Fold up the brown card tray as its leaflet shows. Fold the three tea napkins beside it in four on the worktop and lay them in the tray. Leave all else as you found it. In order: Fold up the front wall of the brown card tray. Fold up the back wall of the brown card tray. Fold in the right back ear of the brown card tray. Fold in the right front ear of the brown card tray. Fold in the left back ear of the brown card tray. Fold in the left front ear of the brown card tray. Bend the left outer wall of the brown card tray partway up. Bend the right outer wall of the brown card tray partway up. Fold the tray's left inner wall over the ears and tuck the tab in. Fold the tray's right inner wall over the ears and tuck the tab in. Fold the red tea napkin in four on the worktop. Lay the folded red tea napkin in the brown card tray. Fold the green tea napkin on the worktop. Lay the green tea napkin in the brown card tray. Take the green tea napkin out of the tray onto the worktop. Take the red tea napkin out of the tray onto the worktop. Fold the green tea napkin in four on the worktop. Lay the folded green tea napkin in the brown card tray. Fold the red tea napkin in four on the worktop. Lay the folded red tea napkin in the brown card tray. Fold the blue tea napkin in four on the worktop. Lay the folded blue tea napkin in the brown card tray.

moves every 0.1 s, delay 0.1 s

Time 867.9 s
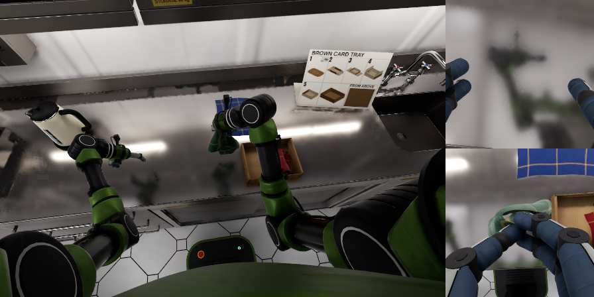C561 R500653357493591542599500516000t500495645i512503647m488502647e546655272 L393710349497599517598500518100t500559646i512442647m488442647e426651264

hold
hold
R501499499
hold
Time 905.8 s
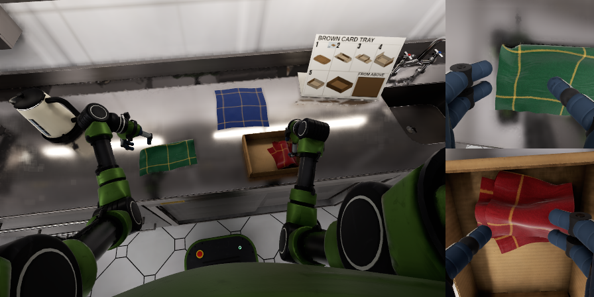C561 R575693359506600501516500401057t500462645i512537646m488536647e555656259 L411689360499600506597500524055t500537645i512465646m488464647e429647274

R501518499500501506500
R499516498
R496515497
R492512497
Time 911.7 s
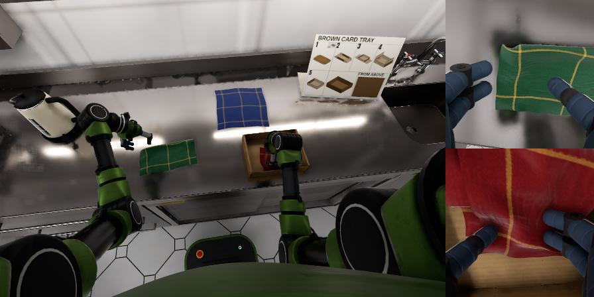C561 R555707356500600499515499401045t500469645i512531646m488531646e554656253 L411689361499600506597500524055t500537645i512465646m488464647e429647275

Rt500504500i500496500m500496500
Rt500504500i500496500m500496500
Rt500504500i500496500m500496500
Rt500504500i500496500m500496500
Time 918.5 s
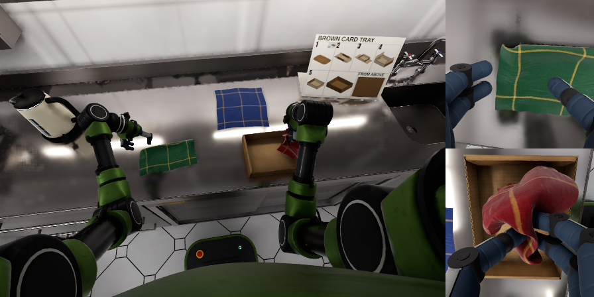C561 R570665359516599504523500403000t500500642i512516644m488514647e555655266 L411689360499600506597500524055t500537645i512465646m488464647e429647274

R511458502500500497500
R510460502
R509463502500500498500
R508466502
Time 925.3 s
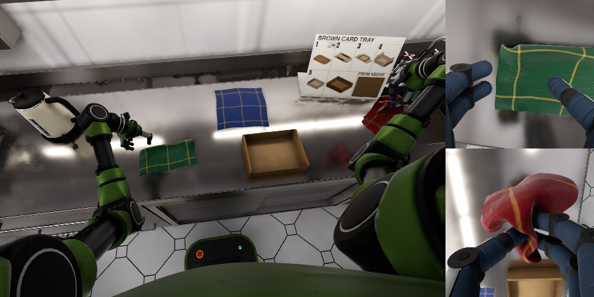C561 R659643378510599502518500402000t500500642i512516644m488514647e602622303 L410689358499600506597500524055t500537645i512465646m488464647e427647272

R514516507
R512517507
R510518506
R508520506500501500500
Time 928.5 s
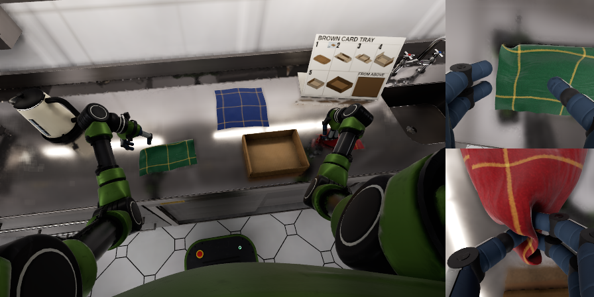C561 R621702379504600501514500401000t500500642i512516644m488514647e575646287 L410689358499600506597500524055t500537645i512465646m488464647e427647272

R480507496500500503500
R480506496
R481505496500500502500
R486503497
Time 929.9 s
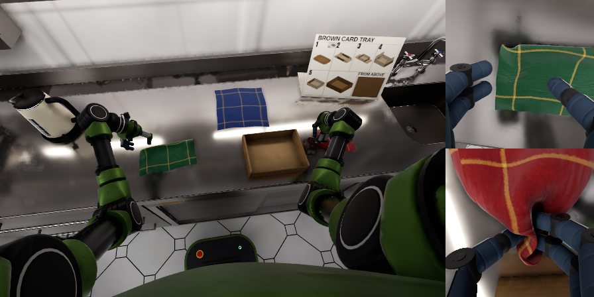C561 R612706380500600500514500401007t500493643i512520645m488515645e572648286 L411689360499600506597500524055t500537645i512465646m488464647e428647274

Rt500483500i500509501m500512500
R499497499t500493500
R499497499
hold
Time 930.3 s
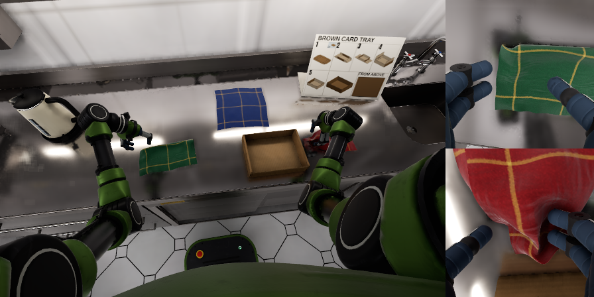C561 R612705380500600500514500401056t500463645i512536647m488536646e572648286 L411689360499600506597500524055t500537645i512465646m488464647e428647274

R500498499
R500498499
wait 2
R500498499
hold
R500497499
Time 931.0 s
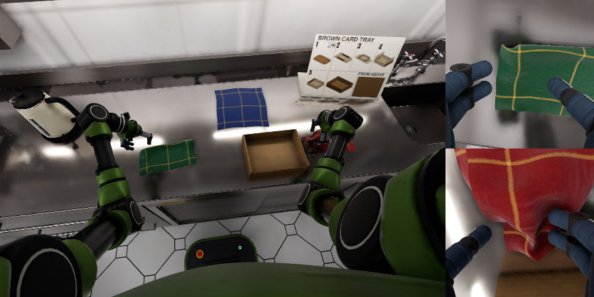C561 R611704377500600500514500401057t500462645i512536647m488536646e571648284 L410689358499600506597500524055t500537645i512465646m488464647e427647272

R499497499
R499496499
R499496499
R500495499
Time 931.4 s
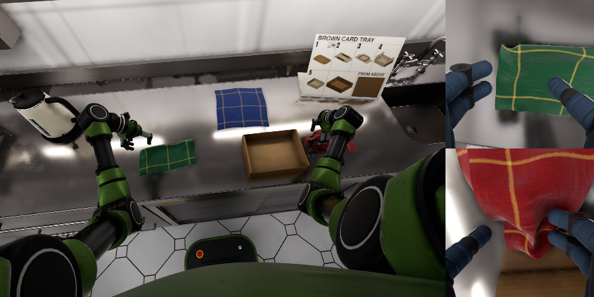C561 R611703377500600500514500401057t500462645i512536647m488536646e571648284 L410689358499600506597500524055t500537645i512465646m488464647e427647272

hold
hold
hold
hold
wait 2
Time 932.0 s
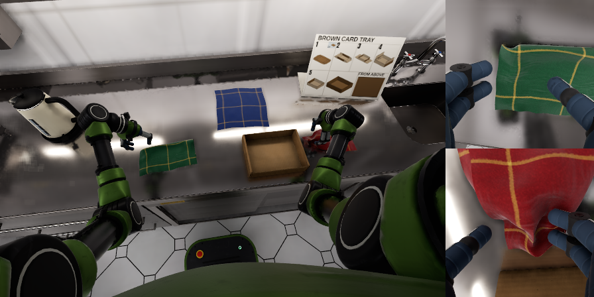C561 R611702377500600500514500401057t500462645i512536647m488536646e571648284 L410689358499600506597500524055t500537645i512465646m488464647e427647272

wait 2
R500493498500499499500
R501486498
R502479499501498498500
R502475499501498497500
R502471499501497496500
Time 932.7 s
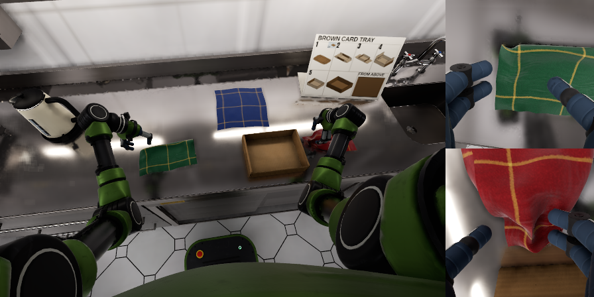C561 R611699377501600500515500401057t500462645i512536647m488536646e571648284 L410689358499600506597500524055t500537645i512465646m488464647e427647272

R503469499501496495500
R504467499501495493500
R505466499502495492500
R505466500502494491500
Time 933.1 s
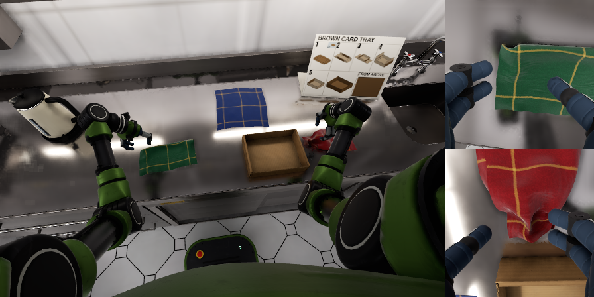C561 R612690377506600501519500402057t500462645i512536647m488536646e571648284 L410689358499600506597500524055t500537645i512465646m488464647e427647272

R506468499502494491500
R506471500502494491500
R506475500502494491500
R505479500502494491500
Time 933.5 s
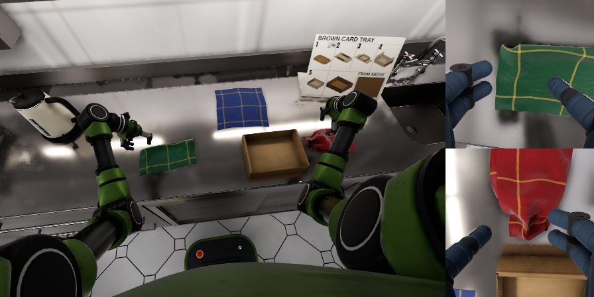C561 R615681380515599504525500403057t500462645i512536647m488536646e572648287 L411689360499600506597500524055t500537645i512465646m488464647e428647274

R505482499502495492500
R503487499502496494500
hold
hold
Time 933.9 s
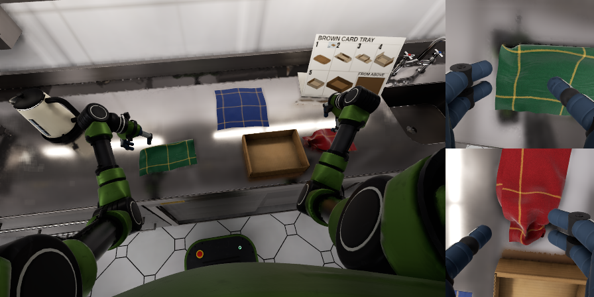C561 R616675378524597507530500405057t500462645i512536647m488536646e570648284 L410689358499600506597500524055t500537645i512465646m488464647e427647272

hold
hold
R490500498500498501500 L502499498
R480499496500496502500 L504499497
R471499494499494502500 L507499495499501500500
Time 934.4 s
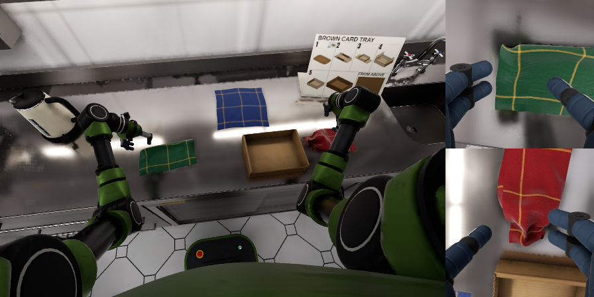C561 R616674378525597508532500405057t500462645i512536647m488536646e570648284 L410689358499600506597500524055t500537645i512465646m488464647e427647272

R467499494499493502500 L507499495
R465499494499492502500 L508499495
R463500494499491503500 L508500495
R461499494499490503500 L509500495
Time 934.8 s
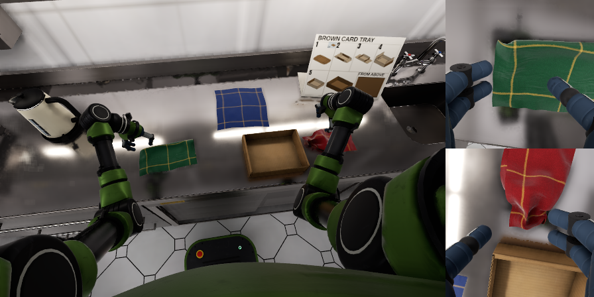C561 R608674379522597509538500408057t500462645i512536647m488536646e568650284 L413689359499600505597500523055t500537645i512465646m488464647e429648273

R458500494499489503500 L510500494
R456499494499489503500 L510500494
R453499494499488503500 L511500494500501500500
R451499493498487503500 L511500493499501500500
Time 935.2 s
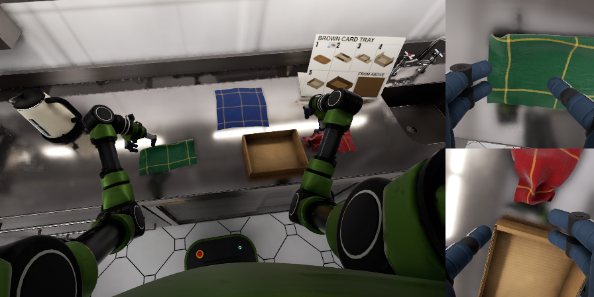C561 R595674378518598510548500412057t500462645i512536647m488536646e564651281 L416689358499600505597500523055t500537645i512465646m488464647e431649271

R448499494498485503500 L512500493
R446500494498484503500 L512500493
R444501494498482503500 L512500493
R443501495497481503500 L513500493
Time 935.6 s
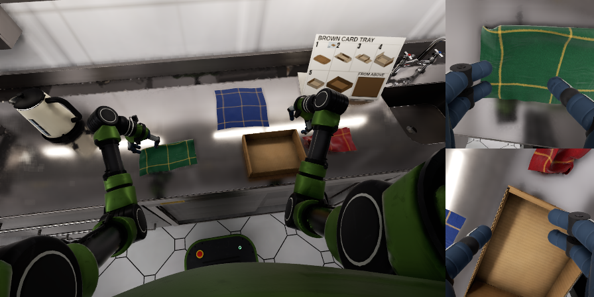C561 R579674376514598511561500421057t500462645i512536647m488536646e561652279 L420689356499600504598501522056t500537645i512465646m488464647e433649270

R442502496497479503500 L513500492499501500500
R441503498497478503500 L513500492
R440504499497477504500 L513500492499501499500
R439505500496476503500 L513500492499501499500
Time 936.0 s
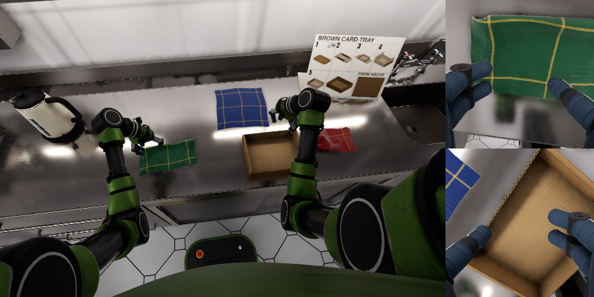C561 R561675375509599510576500436057t500462645i512536647m488536646e557652279 L424690354499600503598501522056t500537645i512465646m488464647e434650268

R439505500496476503500 L513500492
R439506499496476502500 L513501492
R439506499497477502500 L513501492499501500500
R440506499497479502500 L513501493
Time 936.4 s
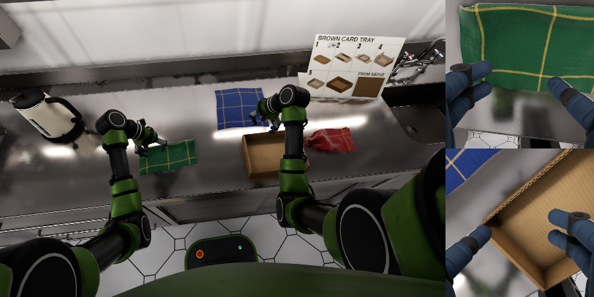C561 R542677375504600508590499457057t500462645i512536647m488536646e554651282 L428690352499600502598500521056t500537645i512465646m488464647e436651266

R442506498497480502500 L512501493
R444507498497482502500 L511501493
R446507497497483501500 L511502493499501500500
R448507497498485501500 L510503493
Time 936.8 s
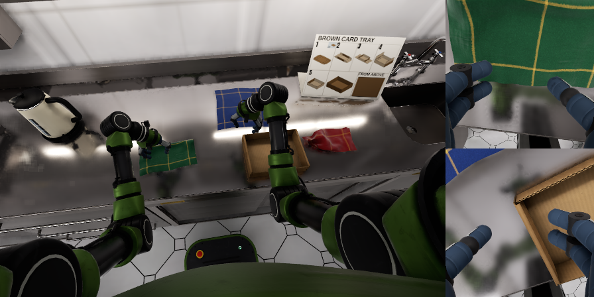C561 R524679375501600505598500478057t500462645i512536647m488536646e550650287 L432690350499600501598501520056t500537645i512465646m488464647e437652264

R450507497498486501500 L510504494
R452508497498487501500 L509504494
R455507497498488501500 L508505495500501499500
R458508497499489500500 L507505495
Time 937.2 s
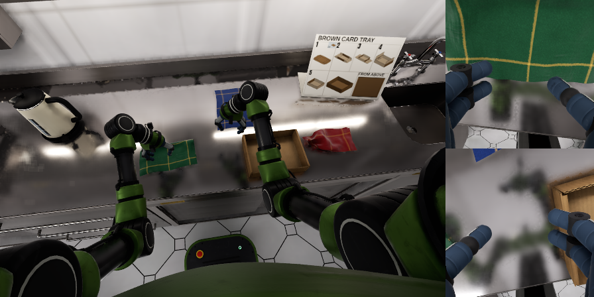C561 R508682375500600502600500494057t500462645i512536647m488536646e545648291 L435692348499600501598501519056t500537645i512465646m488464647e439653262

R461507497499490500500 L507506495
R463507496499491500500 L507506495499500500500
R464507497499491501500 L506506496
R466507497499492501500 L506505496
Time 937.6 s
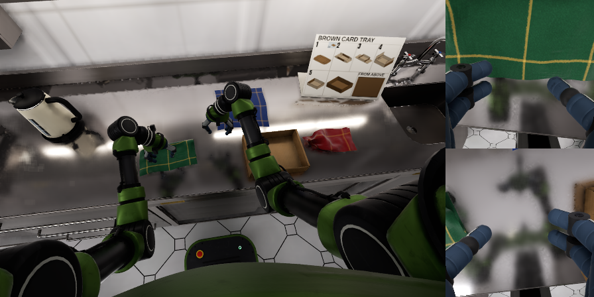C561 R495684374500600501600499505057t500462645i512536647m488536646e540646294 L437694347500600500598500518056t500537645i512465646m488464647e439653260

R469507497499493501500 L506505496500501500500
R478504497499495500500
hold
hold
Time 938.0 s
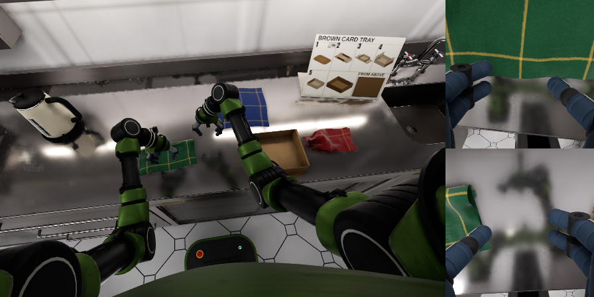C561 R485687373500600499599500513057t500462645i512536647m488536646e536643297 L439695346500600500598500518056t500537645i512465646m488464647e440653259

hold
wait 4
R501500500
hold
hold
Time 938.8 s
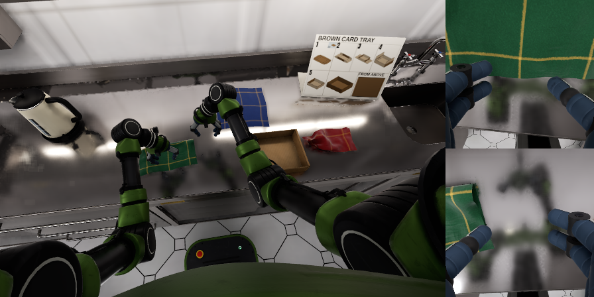C561 R484687373500600499599500514057t500462645i512536647m488536646e535643297 L439696346500600500598500518056t500537645i512465646m488464647e440653259

hold
R501499499
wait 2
L500502499
L501506499
L501510499
L501513500
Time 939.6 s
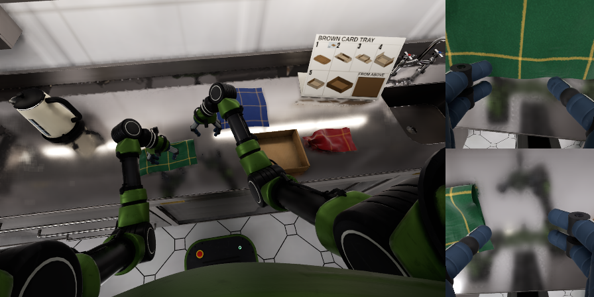C561 R484687373500600499599500514057t500462645i512536647m488536646e535643297 L439696346500600500598500518056t500537645i512465646m488464647e440653259

L501515500
L501517500
L501517500
L501516500
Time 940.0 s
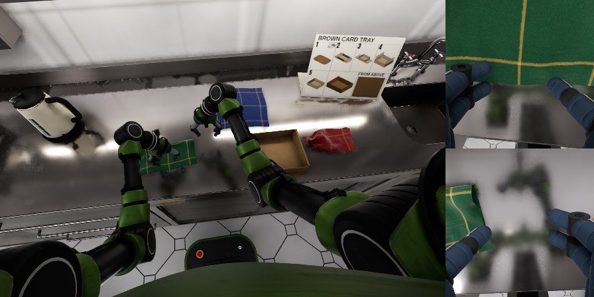C561 R484687373500600499599500514057t500462645i512536647m488536646e535643297 L439701346500600500598500518056t500537645i512465646m488464647e440653259

L501514500
L501512499
hold
hold
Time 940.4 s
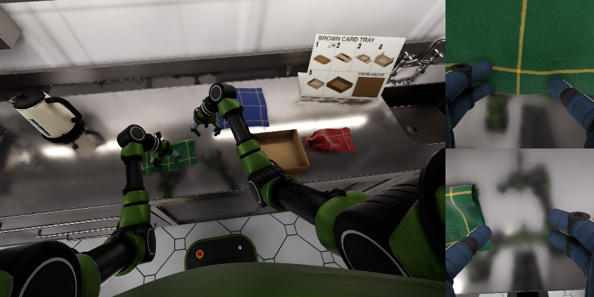C561 R484687373500600499599500514057t500462645i512536647m488536646e535643297 L439706346500600500598500518056t500537645i512465646m488464647e440653259

L500501499
hold
hold
hold
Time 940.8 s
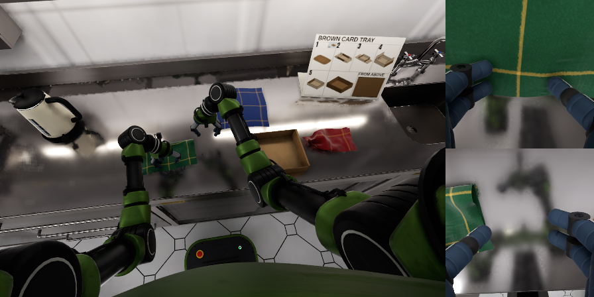C561 R484687373500600499599500514057t500462645i512536647m488536646e535643297 L439707346500600500598500518056t500537645i512465646m488464647e440653258

hold
L501500499
L501501499
L501502499
L501503499
L500503499
L500503499
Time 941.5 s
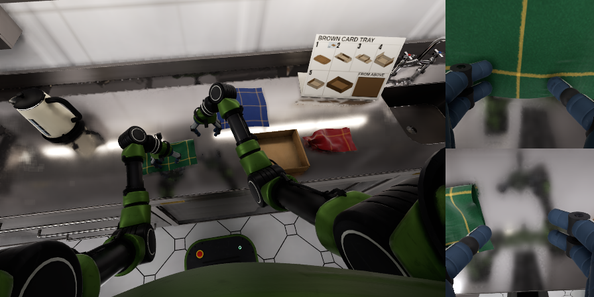C561 R484687373500600499599500514057t500462645i512536647m488536646e535643297 L439707346500600500598500518056t500537645i512465646m488464647e440653258

L500503499
L500504499
Li500499500
hold
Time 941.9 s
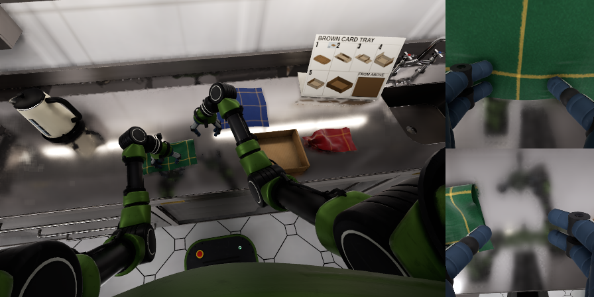C561 R484687373500600499599500514057t500462645i512536647m488536646e535643298 L439708346499600500598501518055t500537645i512465646m488464646e440653259

hold
L501503499t500495500i500504500m500505500
L501502499
Li500504500
Lt500495500i500504500m500504500
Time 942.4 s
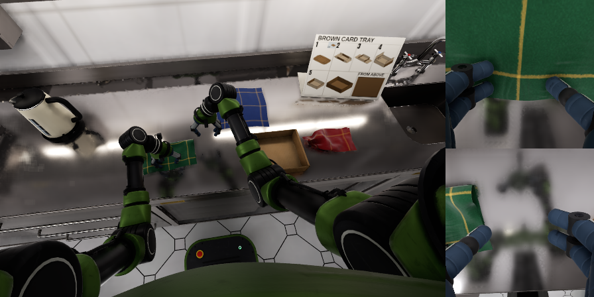C561 R484687374500600499599500514057t500462645i512536647m488536646e535643298 L439708347499600500598501518052t500535645i512466646m488466646e440653259

Li500504500m500504500
Lt500496500i500504500m500504500
Lt500496501i500504501m500504501
Lt500496501i500504501m500504501
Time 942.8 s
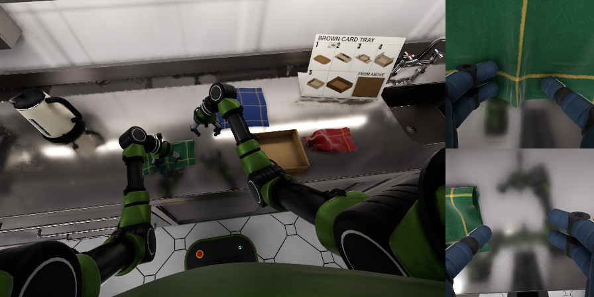C561 R484687374500600499599500514057t500462645i512536647m488536646e535643298 L439708347500600500598500518042t500530645i512471646m488471646e440653259

L500502498t500495500i500504500m500504500
L500502498t500494500i500505500m500505500
Lt500494500i500505500m500505500
Lt500495500i500505500m500504500
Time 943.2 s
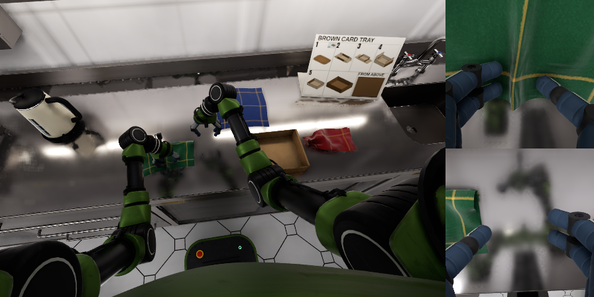C561 R484687374500600499599500514057t500462645i512536647m488536646e535643298 L439708347500600500598500518032t500525646i512475646m488476646e440653259

Lt500495500i500505500m500504500
Lt500495500i500505500m500504500
Lt500495500i500504500m500504500
Lt500495500i500504500m500504500
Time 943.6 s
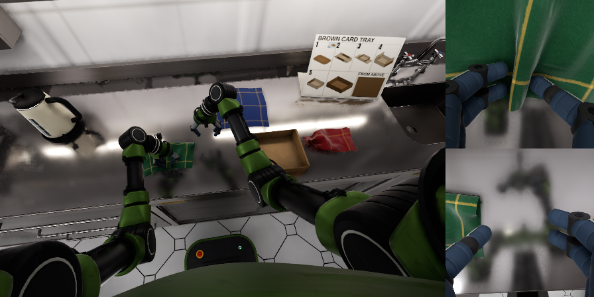C561 R484687374500600499599500514057t500462645i512536647m488536646e535643298 L439708347500600500598500518020t500518645i512481646m488481646e440653259

Lt500495500i500504500m500504500
Lt500496500i500504500m500504500
L500503498t500496500i500504500m500504500
Lt500496500i500504500m500504500
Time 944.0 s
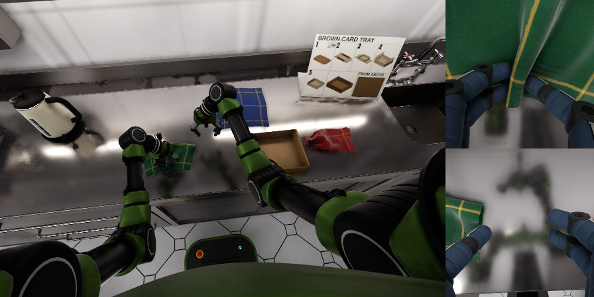C561 R484687374500600499599500514057t500462645i512536647m488536646e535643298 L439708347500600500598500518010t500512645i512485646m488486646e440653259

L500502498t500496500i500504500
Lt500496500i500505500m500504500
Lt500501500
Li500501500m500504501
Lm500505500
Lm500505500
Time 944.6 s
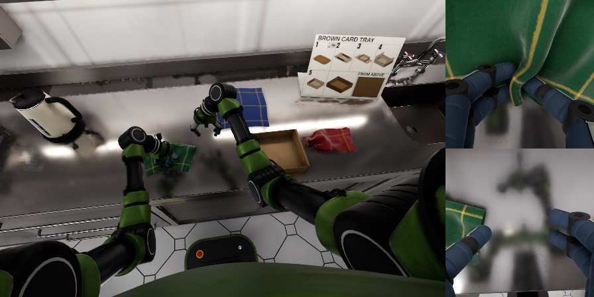C561 R484687374500600499599500514057t500462645i512536647m488536646e535643298 L439708347500600500598500518005t500511646i512487647m488490647e440653259

L501502499m500506500
hold
Li500501499m500501499
Lt500487494i500510496m500509495
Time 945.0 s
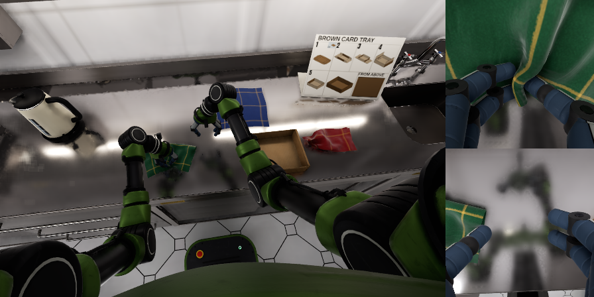C561 R484687374500600499599500514057t500462645i512536647m488536646e535643298 L439708347500600500598500518004t500513646i512487647m488495647e440653259

L501502498t500477488i500518492m500517491
Lt500471482i500524489m500523487
Lt500474484i500522489
L501502498
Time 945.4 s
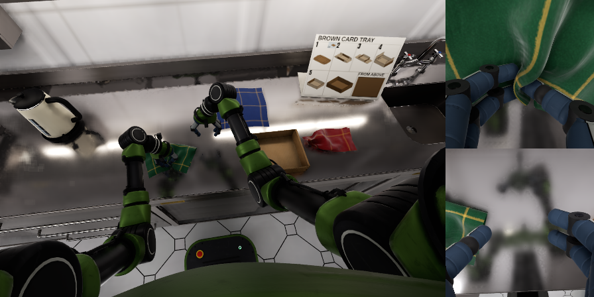C561 R484687374500600499599500514057t500462645i512536647m488536646e535643298 L439708347500600500598500518000t500508644i512491645m488495646e440653259

Li500520490m500522488
hold
hold
L500503498
hold
L500502498
hold
hold
hold
hold
hold
hold
L501503498
hold
hold
L500502498
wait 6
R495499499 L501502498503499500500
R490499499 L501501497506499501500
R484499500501499500500 L501499497509500502500
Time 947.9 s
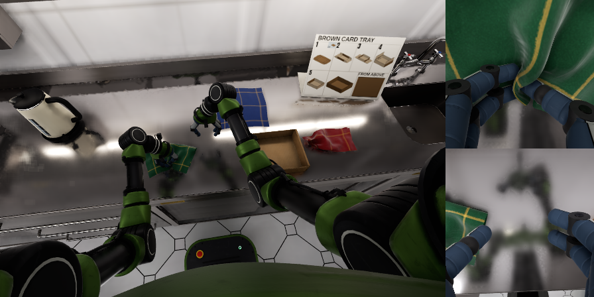C561 R483687374500600499599500514057t500462645i512536647m488536646e535643298 L439708347500600501598500518000t500508644i512491645m488495646e440654258

R482500499 L500498497512500502500
R479500499 L500498496514500503500
R478500499 L500497496516500503500
R476499499 L501497496517500503500
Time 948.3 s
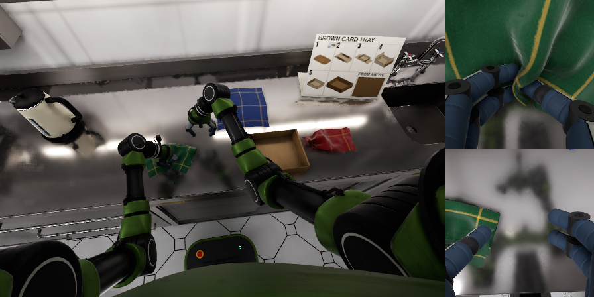C561 R478687374500600500599500515057t500462645i512536647m488536646e533642298 L439708346498599514598500518000t500508644i512491645m488495646e442655252

R474499498 L501498496517500503500
R472500497501499501500 L501498497517500503500
R470500497 L501499497516500503500
R468500496 L501499498514500503500
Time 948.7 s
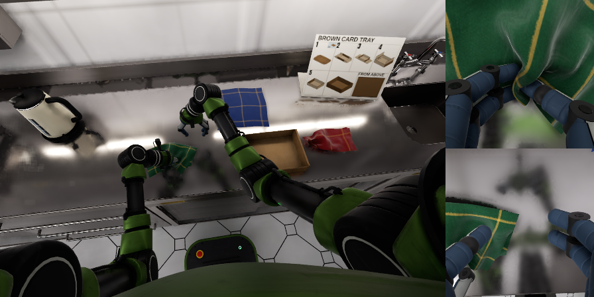C561 R469687373500600500599500516057t500462645i512536647m488536646e529640300 L439707346495595531598500518000t500508644i512491645m488495646e444656242

R467501495500499500500 L501500498511500502500
R467501494 L501499498508500501500
R467502494500499500500
R468503493
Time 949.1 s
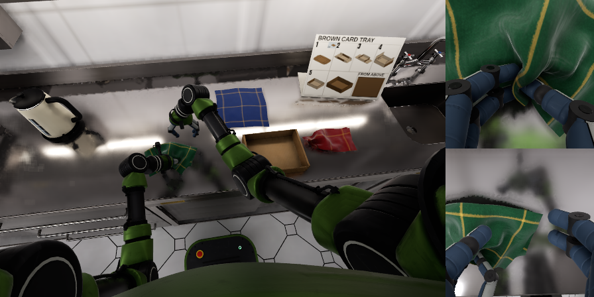C561 R459688372500600500599500517057t500462645i512536647m488536646e524637302 L439707346493590542598499518000t500508644i512491645m488495646e445656235

R469503493
R470504492
R472504493
R474505493500499501500 L501500499
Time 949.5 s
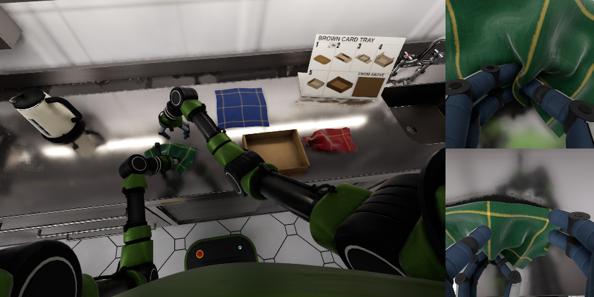C561 R449689370500600500599500517057t500462645i512536647m488536646e518633303 L439707346493590543598499518000t500508644i512491645m488495646e446656234

R476504493
R479504493
R481503493
R483504493
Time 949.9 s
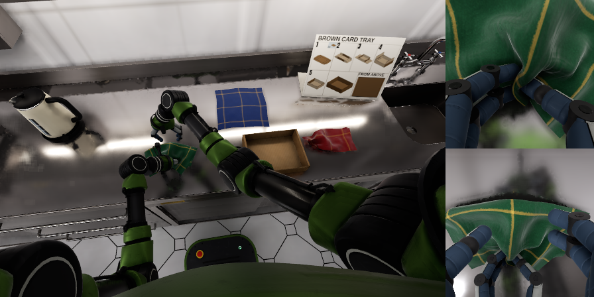C561 R441690369500600500598500518057t500462645i512536647m488536646e514630304 L440707346493590543598499518000t500508644i512491645m488495646e446656234

R485504493
R489502495
hold
hold
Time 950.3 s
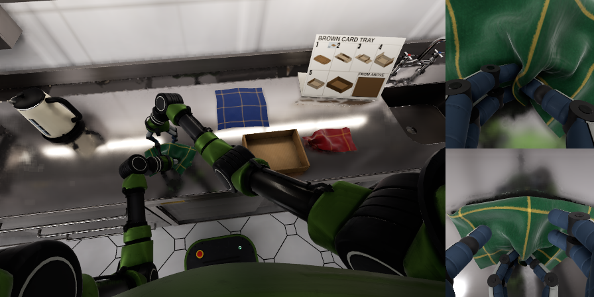C561 R437692367500600500598500518057t500462645i512536647m488536646e511628305 L440707346493590543598499518000t500508644i512491645m488495646e446656234

Lt500479489i500516493m500518491
Lt500485492i500511495m500514493
Lt500489495i500508497m500510495
hold
R504501499500501500500
R506504500500503499500
R509507500500505499500
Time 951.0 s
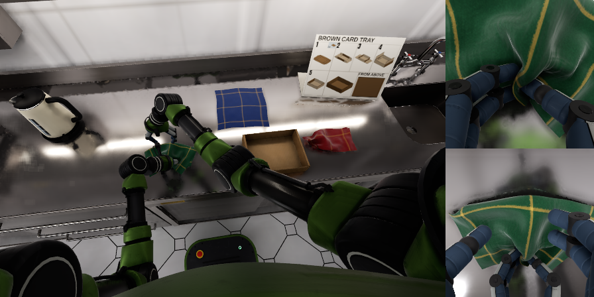C561 R436692367499600500598501518057t500462645i512536647m488536646e510628304 L440707346493590543598499518000t500508644i512491646m488495646e446656234

R510510500500506499500
R509513499500506500500
R507515499501505500500
R505517498501504500500
